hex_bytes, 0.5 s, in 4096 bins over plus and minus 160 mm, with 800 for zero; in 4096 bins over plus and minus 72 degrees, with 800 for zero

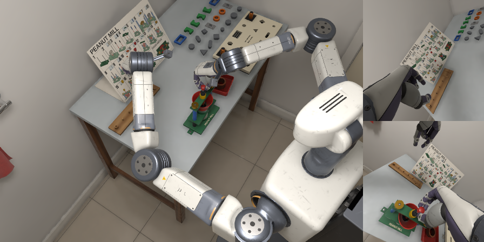R 64 1032 802, 0 100 0, -84 0 55, 11, tips 15 32 124, 24 58 126, 6 58 125, -10 43 56, -22 41 51. L -178 967 796, -1 100 0, 44 0 -90, 15, tips 15 -25 125, 15 -68 125, 6 -43 74, -10 -40 66, -21 -40 59. Base. Camera 1268, -2 85 53, 100 2 0

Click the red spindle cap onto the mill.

7D07FE85D800800800FFF800800800800800800800800800800800800800800800800800800800800800D66800800800800800800800800800800800800800800800800800800
